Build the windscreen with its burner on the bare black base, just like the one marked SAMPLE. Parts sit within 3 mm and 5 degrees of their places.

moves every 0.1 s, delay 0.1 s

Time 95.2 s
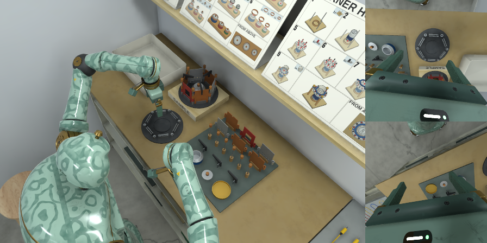C554 R497734356500600500456500590110e515688287 L471732447500600500457500590110e403693468

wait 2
L501500498500500499500
L504502497499499497500
L508503495498498496500
R499499499 L512504493497498494500
R499499499 L515505491496497492500
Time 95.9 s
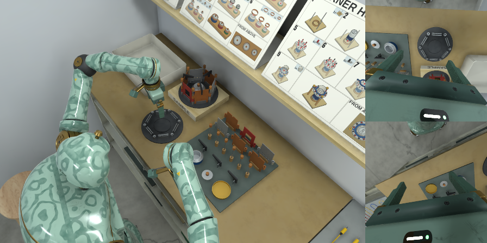C554 R497734356500600500456500590110e515688287 L473733445504600498456504590110e404694469

L518505490494496489500
L522505489493496487500
L526504488493496485500e503518507
L529501487492495483500e503522508
L531497488491495480500e500523508
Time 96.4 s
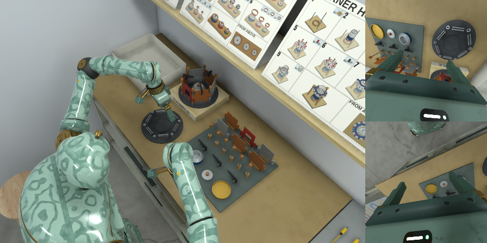C554 R497734356500600500456500590110e515688287 L485735439526596488453523585110e405700471

L533493489490495477500e498522507
L534487489489495475500e497523507
L534480491488495472500e495524507
Re501502500 L533472493488496470500e493525506
L529464496489496467500e491525505
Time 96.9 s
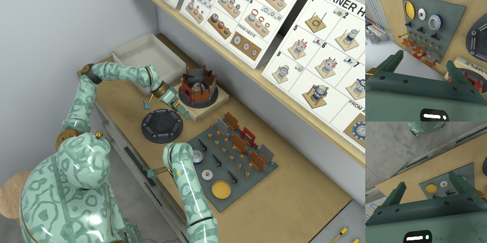C554 R497734356500600500456500590110e515688287 L503729434564573475463558573110e405712475

L522455499490497465500e487526505
L514449501490498463500e486527504
L505444503491499462500e484526503
L494440506494500460500e480524502
L480438513496499460500e476521500
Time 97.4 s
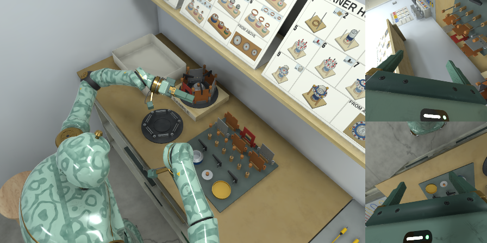C554 R497734356500600500456500590110e515688287 L511704434594516469506580559110e399724477

L465441525497497462500e465516498
L453448539499494467500e453509495
L446457541503493474500e445498491
L445465529508496481500e445485486
L449473509514501487500e450476483
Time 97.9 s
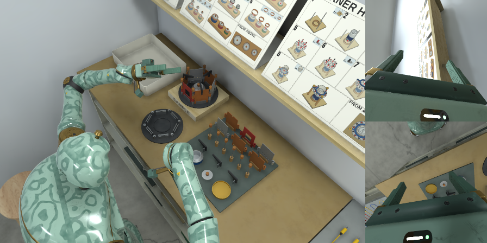C554 R497734356500600500456500590110e515688287 L490678450589462476544565561110e379730475

Re499498500 L459484487519506496500e457467481
L470497469523509504500e466458479
L480514454527513514500e475449477
L488527449528515522500e484445476
L493541452527514528500e495444476
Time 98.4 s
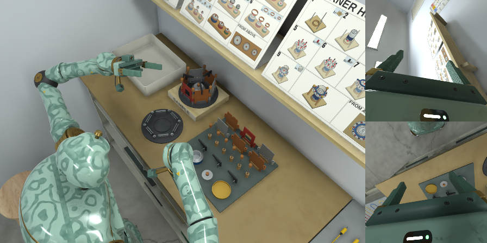C554 R497734356500600500456500590110e515688287 L473677438585480451553542574110e358712465

L496552456527513533500e505444477
L495558464526511536500e514447479
L492560472525508538500e521451480
L489558481524505538500e527455480
L487553489524502536500e531460481
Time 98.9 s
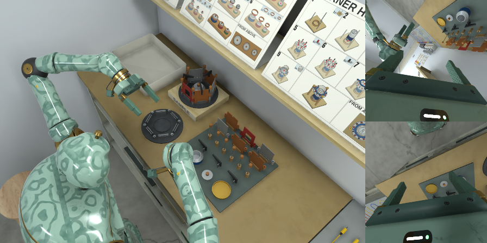C554 R497734356500600499456500590110e515688287 L469705419563553443544535582110e361685454

L486547495523501533500e533466483
L486540499522500529500e534472485
L487532502521499525500e534477487
L489525504520499521500e532481488
L491520504517499518500e530485489
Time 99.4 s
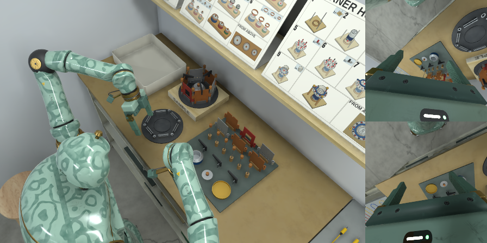C554 R497734356500600500456500590110e515688287 L463727418522594475529519594110e378668446

L493516504515499514500e526489491
L495511504512499511500e521492493
L496507503510499508500e516494494
L497504502507499505500e511497496
L498502500
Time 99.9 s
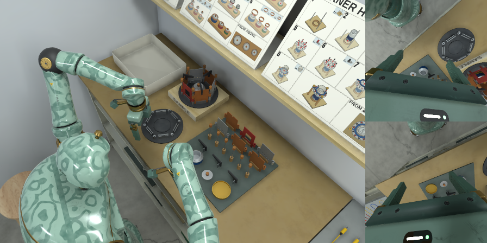C554 R497734356500600500456500590110e515688287 L460734421501600498525501597110e390663441

L499501500501500501500
hold
hold
hold
R499497500 L499496500
R498490499e497491499 L498489499e497491499
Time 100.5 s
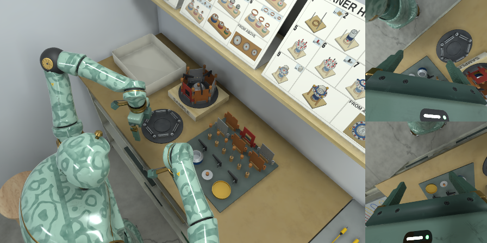C554 R497734356500600500456500590110e515688287 L460734421500600500524500597110e392662440

R498481499500500499500e494482498 L498481499500500499500e497483499
R498474499e492476498 L498475498e497478499
R498472499e491475498 L498473499e498479499
R500475500e492477498 L500475500e499479499
R500478500e493478498 L500478500e500480499
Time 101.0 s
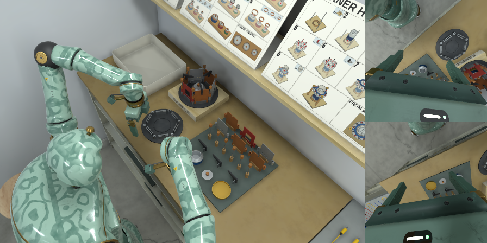C554 R497724356501600500456501590110e512679286 L459724420501600500524500597110e390654440

R500480500e494479498 L500480500e501481500
R500479500e494479498 L500479500e501481500
R501482500e495480498 L501481500e502481501
R501488500e497484499 L501488500e504483502
R501496500500500501500e499493499 L501496501500500501500e503492502
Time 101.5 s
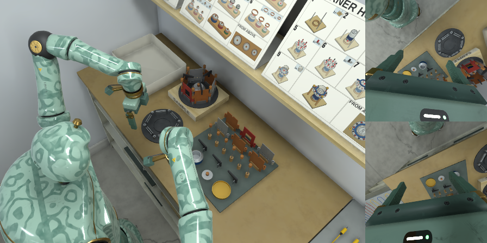C554 R497713356500600500456501590110e508667285 L459713420500600500524500597110e391644440

hold
L500500500500500500500
hold
hold
hold
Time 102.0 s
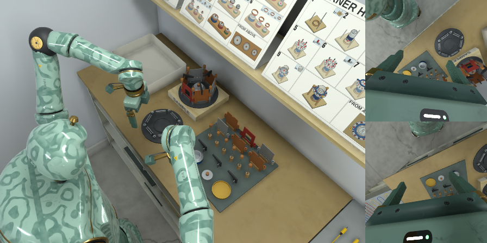C554 R498712356499600499456500590110e508666285 L460712421500600500524500597110e391642440

L500500500 B502497500
B505493500
B508488500
B511484501
B514480501
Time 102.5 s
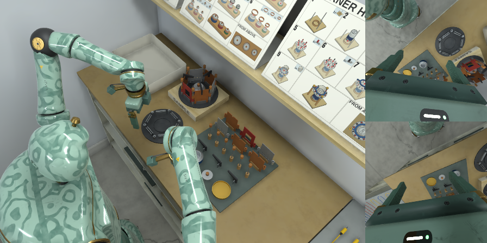C554 R500712355499600499456500590110e511666284 L462712419500600500524500597110e394642439

B517476501
B519472501
B522469501
B524466501
B525464501
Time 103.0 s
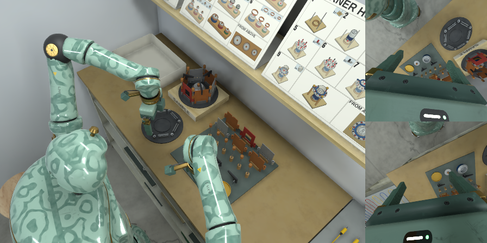C554 R514712347499600500456500590110e525666276 L476712411500600500524500597110e408642431

B526462501
B528461501
B529459501
B529459501
B528459501
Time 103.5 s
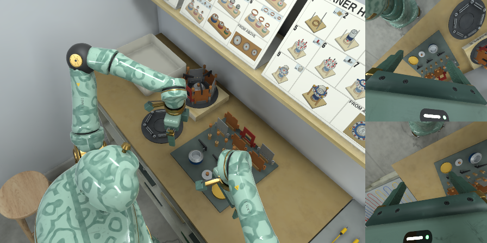C554 R535712336499600500456500590110e546666265 L497712400500600500524500597110e429642419

B528459501
B528460501
B527461501
B526463501
B524466501
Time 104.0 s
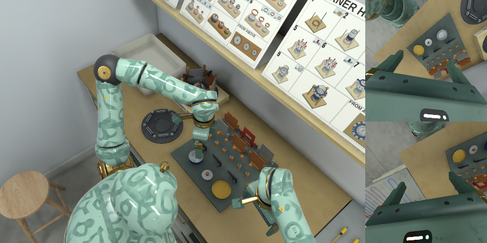C554 R558712323499600500455500589110e569666253 L519712387500600500523500597110e451642406

B522468501
B520471501
B518475501
B515479501
B512482500
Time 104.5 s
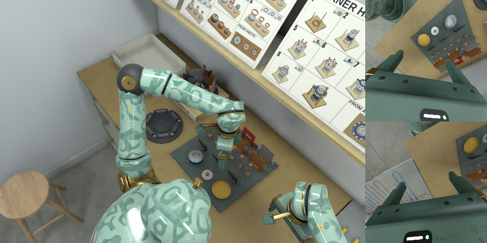C554 R575712314499600500455500589110e586666244 L536712378500600500523500597110e468642397

B509486500
B506491500
hold
hold
hold
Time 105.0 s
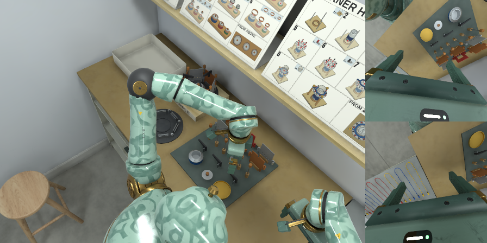C554 R582712310499600500455500589110e593666240 L543712374500600500523500597110e474642393

hold
hold
hold
hold
L500508501500503500500e504506509
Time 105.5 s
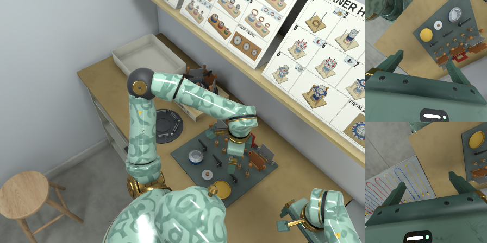C554 R582712311499600500455500589110e593666240 L543712375500600500523500597110e474642393

L502519502500507500500e508514518
L504533505500512500500e514525528
L505542506500516500500e518532533
L506547507500518500500e519530527
L505546506500517500500e518522517
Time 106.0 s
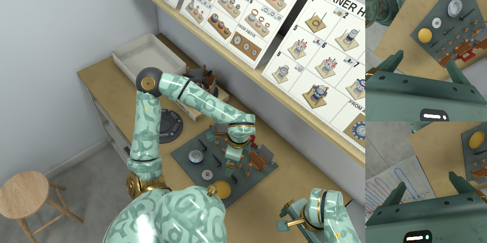C554 R581712311499600500455500589110e593666240 L544725376500600500538500592110e480651403

L504536504500514499500e514516510
L503524503500510499500e509513509
L501513502e505509506
Le502504503
L499500500500500500500
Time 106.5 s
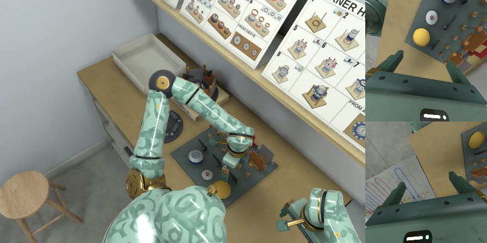C554 R581712311499600500455500589110e593666240 L546741379500600500557500582110e486660410

hold
hold
hold
L500499499
L499498499498500499500
L497497498496499499500e492499501
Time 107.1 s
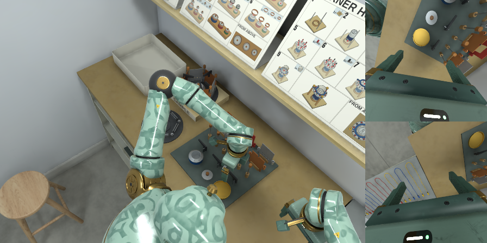C554 R581712311499600500455500589110e593666240 L546741379500600500557500582110e486660410

L496495498494498498500e488498500
L496493497491497497500e483498501
L496491496489496496500e479500503
L497489495487495495500e476501504
L498487494484494492500e473502503
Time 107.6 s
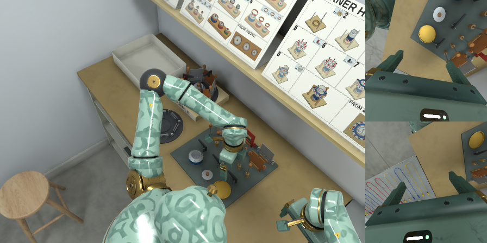C554 R581712311499600500455500589110e593666240 L544738377506599485553510584110e479660411

L500483493481493490500e469504503
L503478492480492487500e466507503
L507474493478491485500e465511504
L510469494477490482500e464515504
L513464497476488480500e464520505
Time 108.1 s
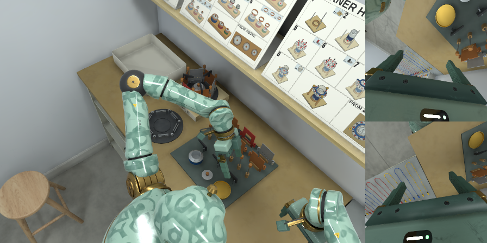C554 R581712311499600500455500589110e593666240 L546727374530583453546530584110e463662413

L515460501475487478500e465524505
L516456507474485477500e467528505
L516454513473483476500e470532505
L516455520473481477500e474536506
L516459527473479479500e480541507
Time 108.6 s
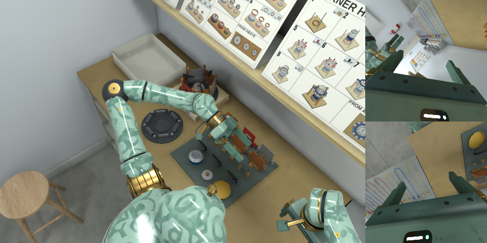C554 R581712311499600500455500589110e593666240 L555705377570536439540551576110e445675415

L517465534474478481500e487544508
L518474540476477485500e494543508
L520487545479475491500e501541508
L522501545482474497500
L524517541485476505500
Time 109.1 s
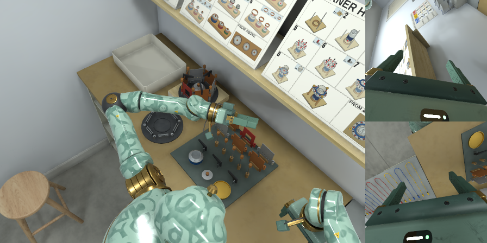C554 R581712311499600500455500589110e593666240 L564692396595494469526572564110e440696419

L524530531489480512500
L523541518493485519500
L521550502497491525500
L516552489501498528500e531515509
L509551475505505530500e532506509
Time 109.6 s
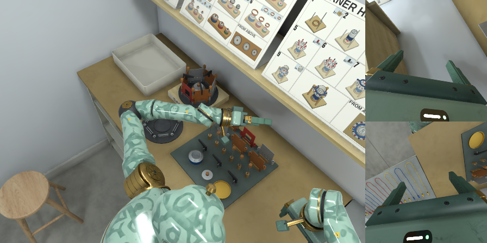C554 R581712311499600500455500589110e593665240 L577712406598521495486581556110e451712423

L501547466508511530500e536501506
L493542461511516530500e536497504
L485538460513520530500e536493503
L480532463514523529500e535489502
L476525468515524526500e533486500
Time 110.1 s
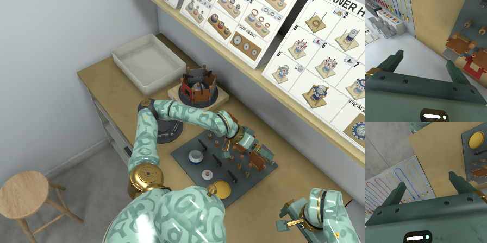C554 R581712311499600499455500589110e593666240 L574735388570569483466554577110e469712426

L472520473516525524500e530483499
L470514480516526522500e527482498
L471509486515525521500e525481497
L473505492514523519500e523482496
L476502496512521516500e519480495
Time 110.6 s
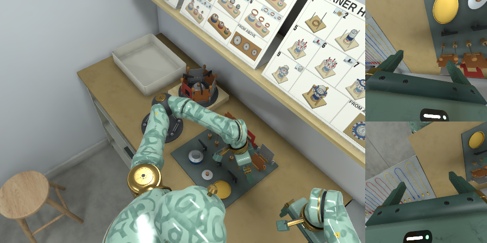C554 R581712311499600499455500589110e593666240 L560743377529594484492519598110e483704426

L478500498511519514500
L481497500509517512500
L485497502508514511500
L489497502506510508500
L492497502504507506500
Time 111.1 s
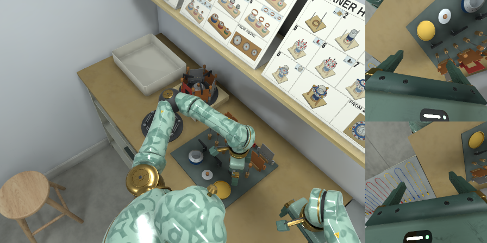C554 R581712311499600500455500589110e593666240 L550743377504600497521502598110e490696424

L495498501502504503500
L498499500501502501500
hold
hold
L498509499
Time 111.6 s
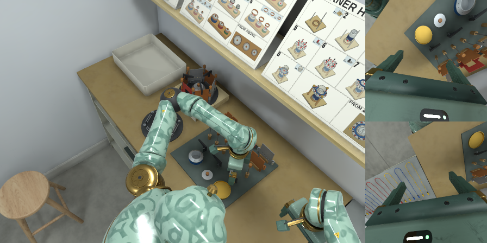C554 R581712311499600500455500589110e593666240 L548742377500600500526500596110e492694423

L495520498500500500497
L492533496
L491544495501500500493
L491550494
L492548495500500500500
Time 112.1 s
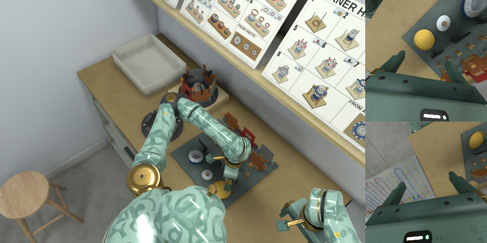C554 R581712311499600500455500589110e593666240 L545758376500600501526499596102e491701424

L494538497
L497526499
L498513499
L499504499
hold
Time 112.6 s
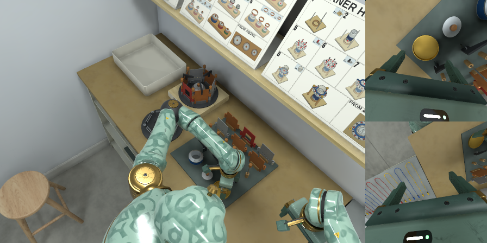C554 R581712311499600500455500589110e593666240 L543773374500600500526500596102e491712424

hold
hold
L496512500
L492523500499501500500
L493522500
L497514500
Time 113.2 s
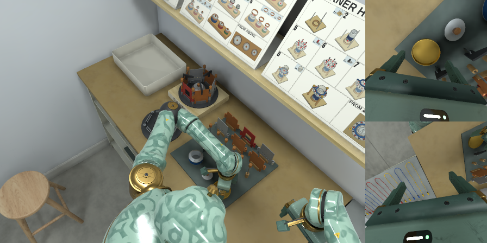C554 R581712311499600500455500589110e593666240 L541779374500600499527501596102e489714424

L499512500
L500512499
L500509500
L500506500
hold
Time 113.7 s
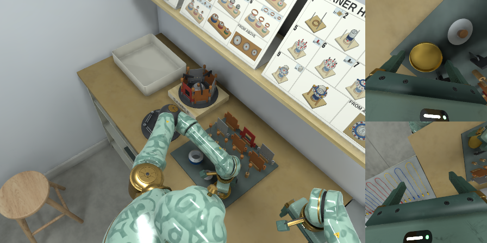C554 R581712311499600500455500589110e593666240 L541785375500600499527501596102e488718424

hold
hold
L499499500500500500460
L499499500500500500460
L500500500500500500460
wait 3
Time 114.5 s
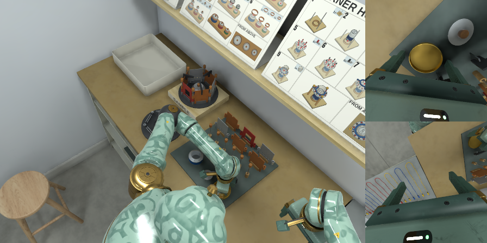C554 R581712311499600500455500589110e593666240 L541786374500600499527501596102e488719424

L499499500500500500460
L499499500500500500490
L500499500500500500490
L500499499500500500490
hold
hold
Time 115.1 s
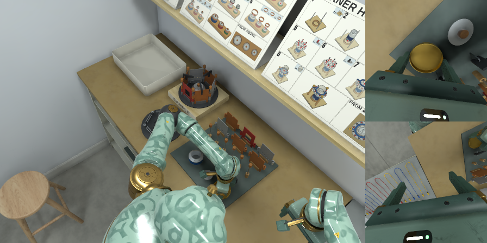C554 R581712311499600500455500589110e593666240 L541785374500600499527501596079e488719424

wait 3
L500499500
L500497500
L499491501
L497484502
L493479508
L487478516
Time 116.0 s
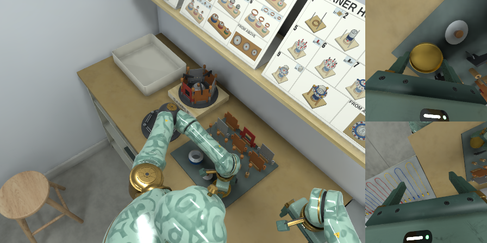C554 R581712311499600500455500589110e593666240 L540781375500600499527501596079e488717424

L480480526
L473482533
L469485538
L467489541
L467492542
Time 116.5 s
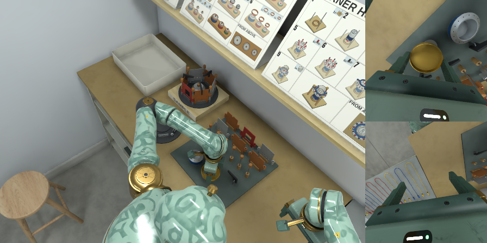C554 R581712311499600500455500589110e593666240 L528772391500600499527501596079e467710426

L467494542
L467496542
L467498542
L466499542
L466500543
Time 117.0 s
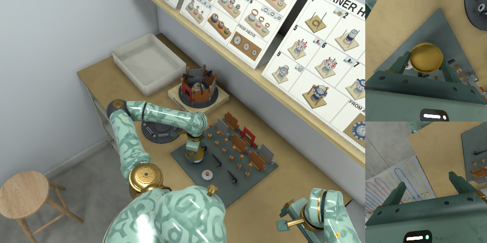C554 R581712311499600500455500589110e593666240 L511770414500600499527501596079e441707420

L467500543
L468501542e478500487
L467502542e482502488
L467503541e486501490
L467505541e489500492
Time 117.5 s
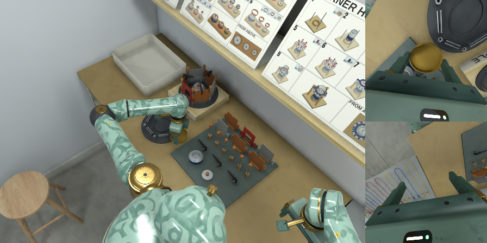C554 R581712311499600500455500589110e593666240 L494770436500600499527501596079e427705413

L468506541e493501495
L469509541e497503498
L471511538
L477514530
L483516521
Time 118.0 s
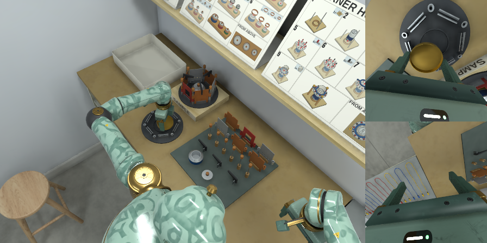C554 R581712311499600500455500589110e593666240 L478775457500600499527501596079e424706411

L491517512
L497517505
L500510501500500500500
L500503500
hold
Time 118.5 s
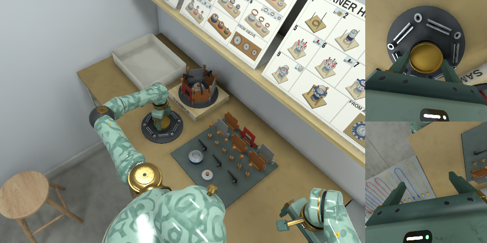C554 R581712311499600500455500589110e593666240 L475782462500600499527501596079e427706412

hold
hold
hold
L501499499
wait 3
L499504499
L499507499501500500500
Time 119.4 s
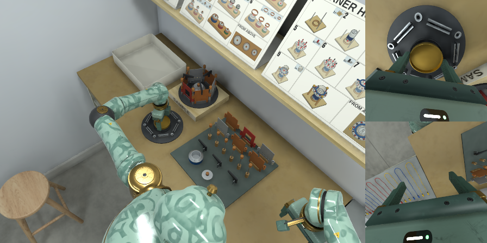C554 R581712311499600500455500589110e593666240 L475783462500600499527501596079e427706412

L499507499
L500505500
L500504500
L500503500
hold
